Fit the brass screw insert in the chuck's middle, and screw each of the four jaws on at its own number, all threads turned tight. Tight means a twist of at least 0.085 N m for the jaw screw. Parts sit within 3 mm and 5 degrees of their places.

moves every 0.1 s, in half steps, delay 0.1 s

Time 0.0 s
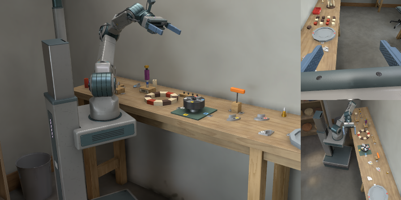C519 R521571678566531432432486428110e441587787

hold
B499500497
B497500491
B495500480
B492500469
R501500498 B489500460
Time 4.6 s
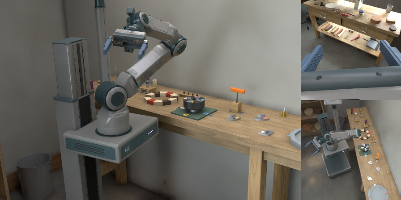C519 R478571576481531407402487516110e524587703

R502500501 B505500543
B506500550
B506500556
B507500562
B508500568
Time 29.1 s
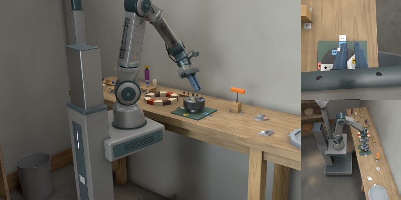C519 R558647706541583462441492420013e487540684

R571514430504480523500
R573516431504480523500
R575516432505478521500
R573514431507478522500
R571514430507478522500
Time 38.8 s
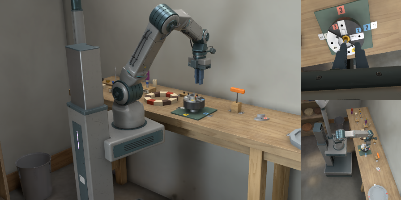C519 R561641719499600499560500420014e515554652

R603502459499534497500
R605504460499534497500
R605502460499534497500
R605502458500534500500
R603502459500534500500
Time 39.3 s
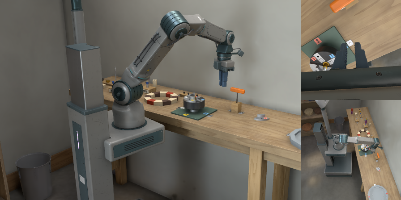C519 R589641707499600499531500405014e527563651

R603506459499534497500
R603510459499534497500
R599518463499534497500
R590536465499530497500
R574554472498524499500
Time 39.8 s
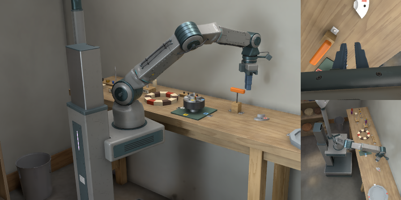C519 R616644696500600500500500400014e542576654

R552566481500518500500
R534570489501512498500
R517568494e521536491
R507564498
R503554499
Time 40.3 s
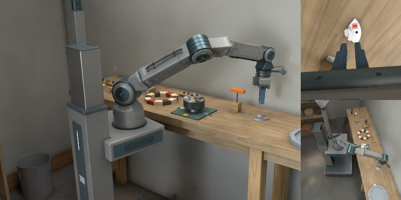C519 R626661691500600500488500401014e550587654

R500542500
R498524499
hold
R498500499500502500500
hold
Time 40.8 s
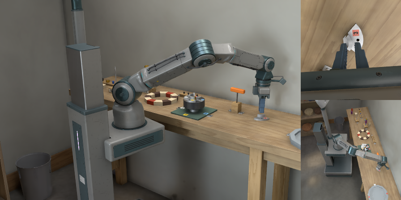C519 R627669691500600500488500401014e551589653

hold
R504510501500500500508
R505520504
R503524503
R499518502
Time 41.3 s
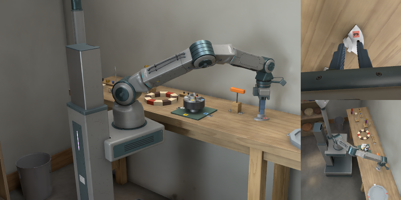C519 R627672692500600500487500401022e552591654

R500510500
hold
R500500500
hold
R500500500500502500478
hold
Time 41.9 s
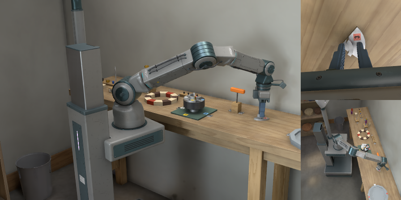C519 R627674692500600500487500401022e552592654

R500500500500500500500
hold
hold
hold
R500478500
R500452500
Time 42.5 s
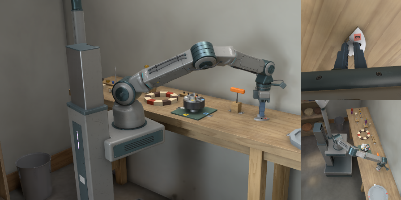C519 R627671691500600500487500401010e552591654

R500418500
R500392500
R495372502500494500500
R484368509500482500500
R461386518500460500500
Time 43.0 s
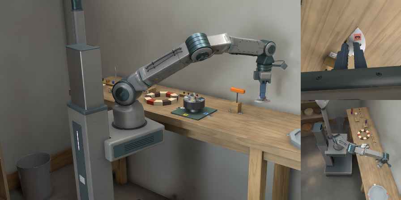C519 R626644692500600500493500400010e546581656

R441410527500440500500
R428444533502428501500
R423472535502424501500
R420492536502422501500
R420496536502420501500e472480472
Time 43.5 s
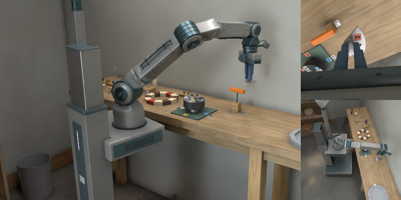C519 R607631702501600500554500416010e535569652

R420496536502420501500e476486474
R420498536500422500500e477488476
R419498538500422500500
R420498536502420501500
R421498534501420503500
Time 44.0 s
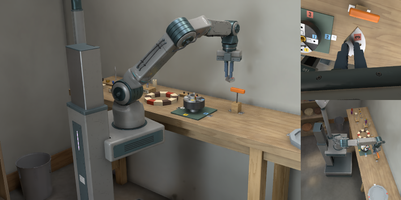C519 R586631712501600500597499475010e528565646

R420498536501422503500
R421498539500422500500
R422502537500422500500
R423516535501422503500
R425534534501426503500
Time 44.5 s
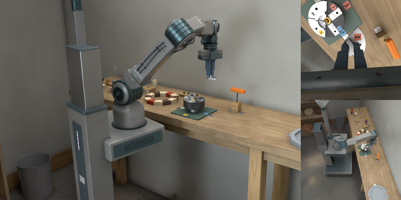C519 R565632722501600499588500547010e529567642

R440556529502442501500
R458570521500460500500
R477572511500476500500
R488564504500488500500
R495546502
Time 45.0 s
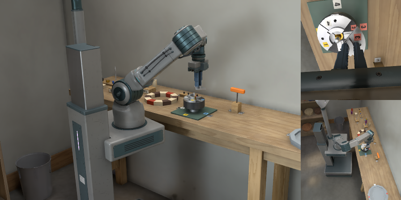C519 R555649727501600499567500574010e536574643

R497532501
R500520500
R501510498e508510496
hold
R500500500
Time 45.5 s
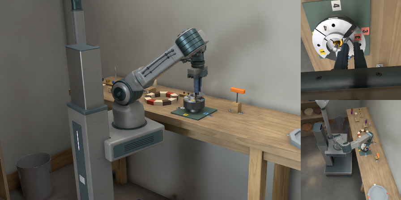C519 R555655727501600499567500574010e538576643

hold
hold
R495502496501498498500
R491506490
R493510491501498498500
R497510497
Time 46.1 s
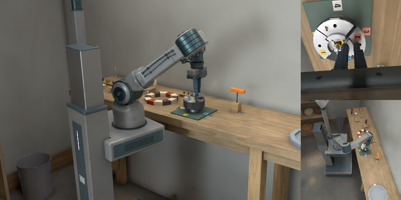C519 R553656726502600500566499575010e537576642

R498510499
R498508499
hold
hold
R502502501500500500510
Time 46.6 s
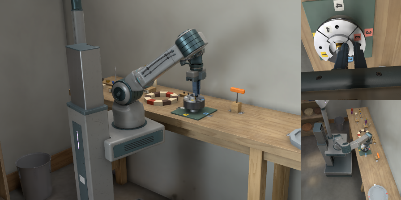C519 R553658726502600500566499575010e538577642

R502502501500500500504
hold
hold
hold
hold
R500480500
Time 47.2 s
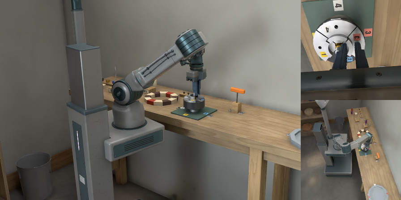C519 R553658726502600500566499575014e538577642

R500454500
R496420505500498500500
R491396514500494500500
R473392539500482500500
R454406566499470502500
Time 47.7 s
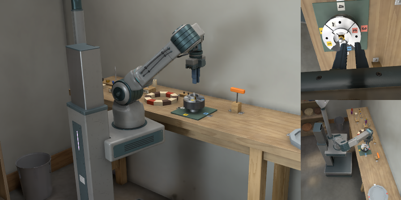C519 R550636730502600500561499579014e532570644

R437438594497458501500
R427468609497452501500
R421490614500448500500
R421498614500448500500
R421502614499448502500
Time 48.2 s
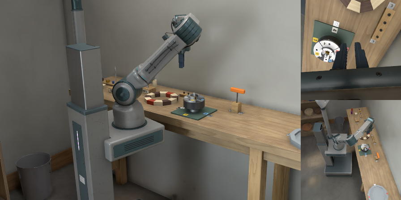C519 R532627758502600499522500597014e538568671

R420502617499448502500
R420502615502448501500
R421502614502448501500
R421502614500448500500
R420504615500448500500
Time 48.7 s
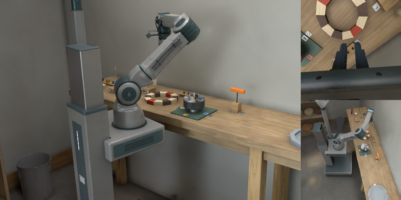C519 R512628789501600499474501597014e538574706

R419502615501450503500
R421502614501450503500
R421504614502448501500
R419504613502448501500
R423510608502450501500
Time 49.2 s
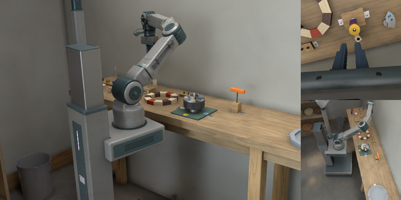C519 R491628820500600499432500574014e522585740

R430522602500454500500
R442540585501462498500
R455558564503470499500
R474566541502480501500
R486570527502488501500
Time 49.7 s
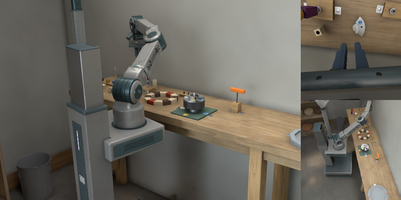C519 R477639841500600499412501548014e502598759

R493568514
R496564505502498501500
R500560500
R501560498
R501558498
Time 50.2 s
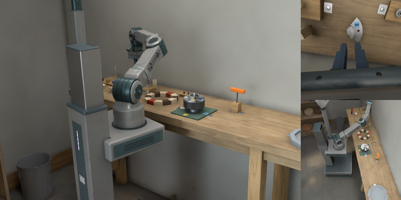C519 R476656843500600500411500546014e505605760

R501558498
R500552500
R500542500e509526504
R500524500
hold
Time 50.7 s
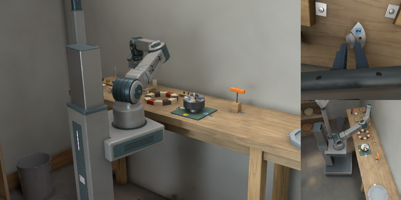C519 R476669843500600500411500546014e508612761

hold
hold
R495508496500500500508
R489518494
R493522497
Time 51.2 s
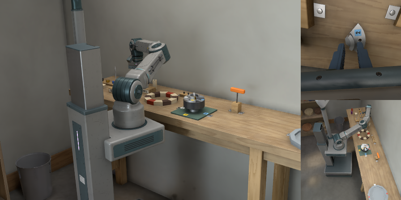C519 R475671842500600500411500546022e508612761

R498518499
R500512500
hold
hold
hold
R500498500500500500478
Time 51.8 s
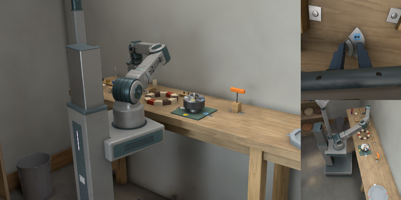C519 R475673842500600500411500546022e508613762

hold
hold
R501500498
hold
hold
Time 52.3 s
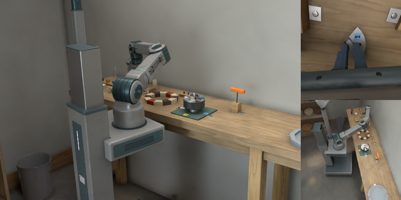C519 R475673842500600500411500546010e508613761

hold
R500480500
R500456500
R499420502
R502394501
R502374501
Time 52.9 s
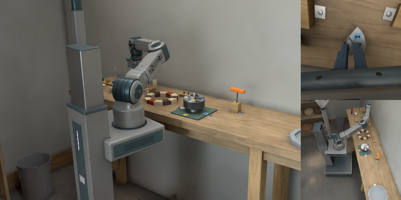C519 R475658843500600500411500546010e506606761

R503368497500504500500
R513370482500516500500
R527380461500530500500
R547408437501550498500
R559438415501568498500
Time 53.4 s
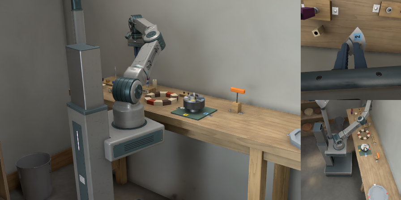C519 R480627834500600501424500565010e506590753

R566468403500576500500
R568486399497578501500e589454405
R568496399497578501500
R567500401500578500500
R568500399500578500500
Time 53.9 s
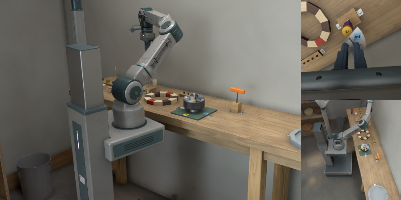C519 R495623811500600500477500597010e527576726

R568498399500578500500
R567496401500578500500
R567496401500578500500
R567496401499578502500
R567498401497578501500
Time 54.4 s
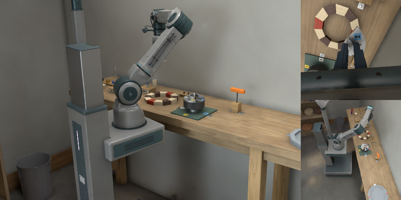C519 R514623781500600501554499584010e531563694

R565498401498576499500
R565498401498576499500
R565496401500578500500
R567496401500578500500
R567498401500576500500
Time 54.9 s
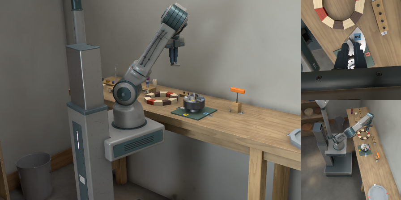C519 R531623754500600501596500527010e520553667

R566498403498576499500e469496422
R566500403498578499500e479506424
R566506403500576500500
R560520407500572500500
R554536418498564499500
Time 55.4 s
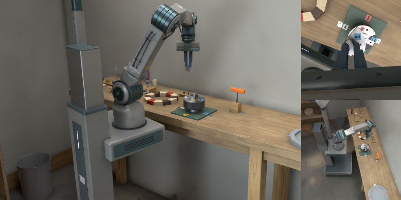C519 R548625728500600501591500458010e510552649

R543556437498550499500
R529570456498536499500
R516574474500520500500
R509572488500510500500
R504566495
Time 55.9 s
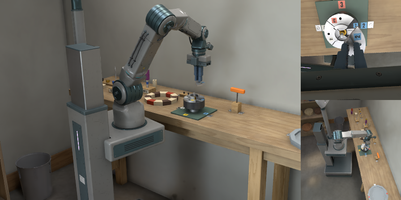C519 R555643717500600500574500433010e511553647

R500558500
R497544501
R498530499
R500516500
R500510500
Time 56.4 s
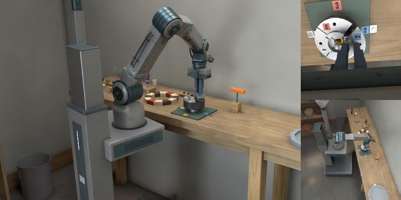C519 R555654716500600500574500433010e516556648

hold
hold
hold
R494504504
R490510509501500498500
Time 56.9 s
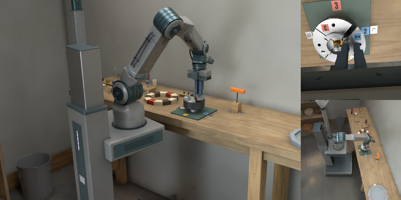C519 R554655717500600501574500433010e516556649

R491512507
R496510505
R499510502
R500508500
hold
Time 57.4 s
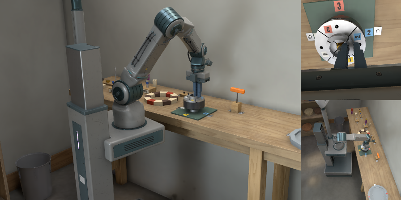C519 R554658718501600501574499433010e517556650

R500504500
hold
hold
R500504500500500500510
R500502500500500500504
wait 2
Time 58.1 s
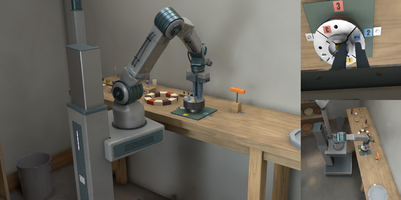C519 R554658718502600501574499433014e517556650

hold
hold
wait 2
R500482500
R499462502500502500500
R501444513500514500500
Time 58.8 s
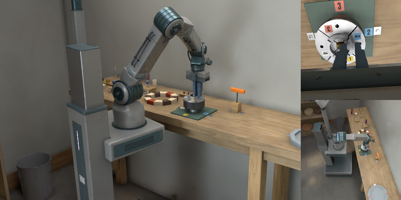C519 R554654718501600501574499432014e515555649

R504440534499528502500
R505468560499548502500
R507502577497564501500
R508520586497572501500
R508524588500574500500
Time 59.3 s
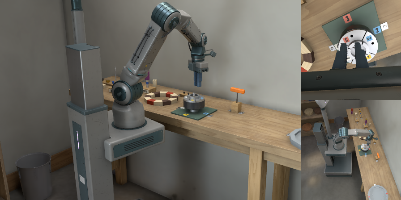C519 R556648734500600500535500406014e517552665

R506524588500574500500
R506524588498574499500
R506524588498574499500
R506524586498572499500
R506526586498572499500
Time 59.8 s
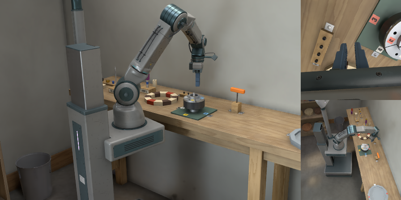C519 R558654758500600500468500405014e525557687

R505532583498570499500
R505546562499552497500
R503558537501532498500e526534540
R501554515501516498500
R500542504
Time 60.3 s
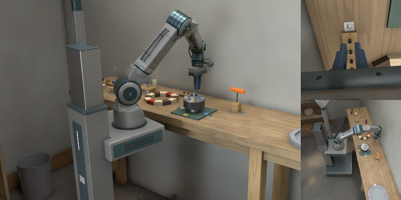C519 R560666772500600500433500426014e532566701

R498520499
hold
R501500498
hold
R500502500500500500506
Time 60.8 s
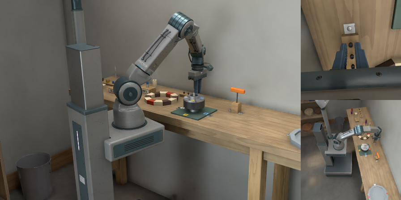C519 R559669772501600500433500426014e532567702

R499508502
R497516501
R497520501
R498516499
R500508500
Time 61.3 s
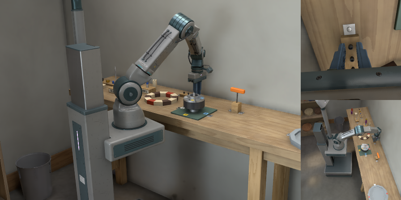C519 R559673772501600500433500426020e533568703

hold
hold
hold
R500500500500500500480
hold
hold
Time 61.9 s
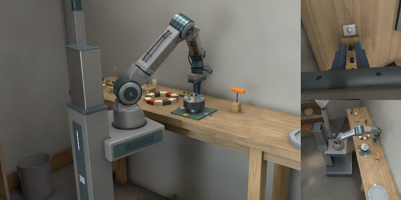C519 R559673772501600500433500426009e533568703

hold
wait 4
R500482500
R500458500
R497430490
R493416478e476464457
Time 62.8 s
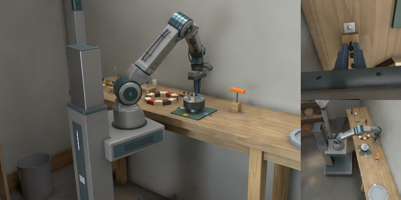C519 R559665771501600500433500426009e530564700

R483418455501500503500e473460436
R477432431e467456422
R472450415e461458415
R469464407e462464409
R466470404e464472403
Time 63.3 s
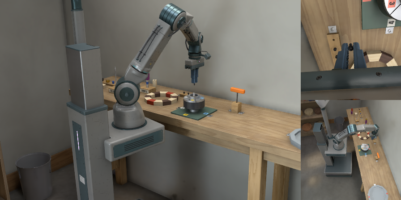C519 R552649753500600500433500426009e521554680

R466472402500500500500e466482397
R466480402e468490396
R468492409e474500403
R477518436e498512431
R487542465e515516467
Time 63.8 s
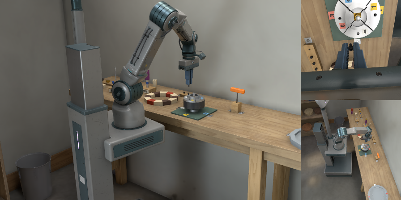C519 R543647730501600500433500426009e513552656

R496544488e517510494
R499530497502500501500e511504504
R500518500e507502505
R500510500e506502502
hold
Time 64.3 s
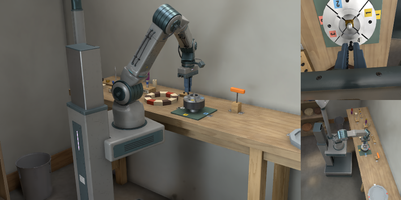C519 R542654728500600500433500426009e516553656

R500502500
hold
hold
R498506499
R498512499
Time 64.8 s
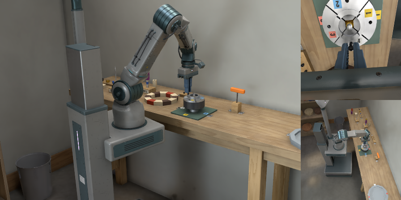C519 R542655728500600500433500426009e516553656

R498516499
R500516500
R500514500
R500512500
R500508500
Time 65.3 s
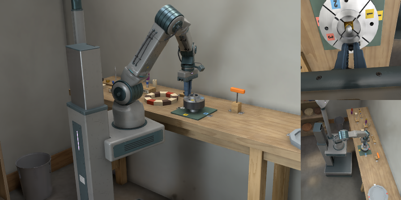C519 R542659728500600500433500426009e518554657

hold
hold
R500504500500500500511
hold
hold
hold
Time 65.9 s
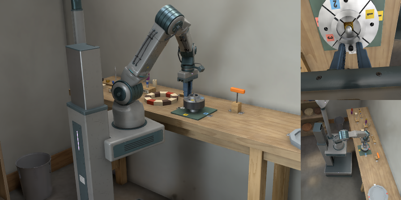C519 R542659728500600500433500426020e518554657

hold
hold
R500482500
R500462504
R506452524
R513456550
